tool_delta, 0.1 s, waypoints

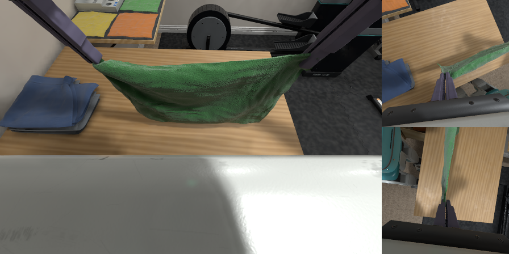R 235 192 250, -17 98 9, 4 -9 100, 3. L -204 192 263, 18 97 16, 95 -13 -29, 5. Base. Head 0 63. Camera 1323, 0 89 45, 100 0 0

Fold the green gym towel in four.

R500498502500502500500 L498502502503501486502 B500500500 E500496
